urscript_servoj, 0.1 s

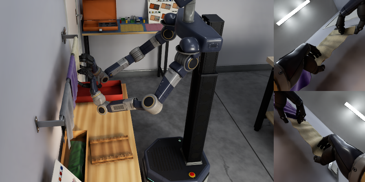R joints 21 48 -76 42 -138 -76 149, 676 -86 273, 91 17 38, -42 39 82, 36, tips 16 21 124, 21 73 125, 4 72 125, -12 72 122, -27 77 110. L joints 24 49 -79 45 -137 -76 150, 672 95 279, 91 -19 38, 42 38 -82, 36, tips 15 -21 124, 21 -72 125, 4 -73 125, -13 -72 121, -28 -72 109. Torso joints 593. Base. Camera 511 1484 1057, -11 -83 -54, -99 12 1
servoj([0.3598, 0.8430, -1.3219, 0.7264, -2.4039, -1.3335, 2.6015]) # right
rq_move(159) # right
set_thumb([0.016, 0.021, 0.124]) # right
set_index([0.021, 0.073, 0.125]) # right
set_middle([0.004, 0.072, 0.125]) # right
set_ring([-0.012, 0.072, 0.122]) # right
set_little([-0.027, 0.077, 0.110]) # right
servoj([0.4209, 0.8545, -1.3751, 0.7785, -2.3921, -1.3203, 2.6163]) # left
rq_move(159) # left
set_thumb([0.015, -0.021, 0.124]) # left
set_index([0.021, -0.072, 0.125]) # left
set_middle([0.004, -0.073, 0.125]) # left
set_ring([-0.013, -0.072, 0.121]) # left
set_little([-0.028, -0.072, 0.109]) # left
set_torso([0.593])
set_base([0.000, 0.000, 0.0000])

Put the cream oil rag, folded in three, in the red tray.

servoj([0.3768, 0.8351, -1.3292, 0.7505, -2.4093, -1.3264, 2.5951]) # right
rq_move(174) # right
set_thumb([0.015, 0.024, 0.124]) # right
set_index([0.021, 0.070, 0.125]) # right
set_middle([0.004, 0.068, 0.125]) # right
set_ring([-0.012, 0.067, 0.122]) # right
set_little([-0.027, 0.074, 0.110]) # right
servoj([0.4360, 0.8469, -1.3816, 0.8018, -2.3966, -1.3129, 2.6077]) # left
rq_move(176) # left
set_thumb([0.015, -0.025, 0.124]) # left
set_index([0.021, -0.069, 0.125]) # left
set_middle([0.004, -0.069, 0.125]) # left
set_ring([-0.013, -0.068, 0.121]) # left
set_little([-0.027, -0.067, 0.109]) # left
